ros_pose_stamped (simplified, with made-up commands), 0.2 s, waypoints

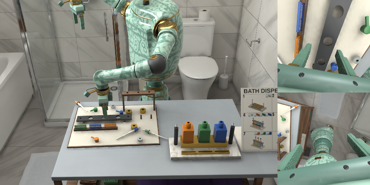R 444 -119 418, -1 0 -100, 0 -100 0, 110. L 491 312 70, -2 1 -100, -42 -91 0, 60. Base. Camera 945 1614 1032, -38 -76 -53, -88 47 -3
right_pose: {position: {x: 0.4436, y: -0.1187, z: 0.4183}, orientation: {x: 1.000, y: 0.000, z: -0.003, w: 0.000}}
right_gripper: {position: 0.1100}
left_pose: {position: {x: 0.4906, y: 0.3116, z: 0.0698}, orientation: {x: -0.976, y: 0.217, z: 0.009, w: 0.001}}
left_gripper: {position: 0.0598}
base: {forward: 0.0000, left: 0.0000, turn_left: 0.000}

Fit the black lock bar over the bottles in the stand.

right_pose: {position: {x: 0.4432, y: -0.1183, z: 0.4185}, orientation: {x: 1.000, y: 0.000, z: -0.003, w: 0.000}}
left_pose: {position: {x: 0.4961, y: 0.3033, z: 0.0593}, orientation: {x: -0.973, y: 0.230, z: 0.003, w: -0.002}}
base: {forward: 0.0002, left: 0.0000, turn_left: 0.000}
